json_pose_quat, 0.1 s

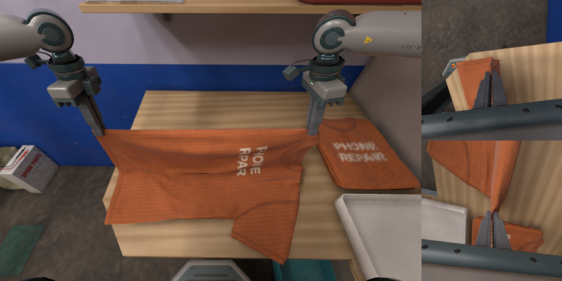R 508 -300 1006, -15 -19 -97, 99 0 -15, 5. L 505 327 1006, -15 1 -99, 99 0 -15, 4. Base. Head 0 50. Camera 132 0 1407, 64 0 -77, 0 -100 0
{"right": {"position": [0.508, -0.300, 1.006], "rotation": [0.012, 0.698, 0.706, -0.121], "gripper": 0.005}, "left": {"position": [0.505, 0.327, 1.006], "rotation": [0.055, -0.706, -0.704, 0.051], "gripper": 0.004}, "base": [0.000, 0.000, 0.000], "head": [0.000, 0.873]}

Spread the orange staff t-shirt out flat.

{"right": {"position": [0.541, -0.302, 0.973], "rotation": [-0.010, 0.696, 0.707, -0.124], "gripper": 0.000}, "left": {"position": [0.536, 0.328, 0.973], "rotation": [0.071, -0.705, -0.703, 0.067], "gripper": 0.001}}
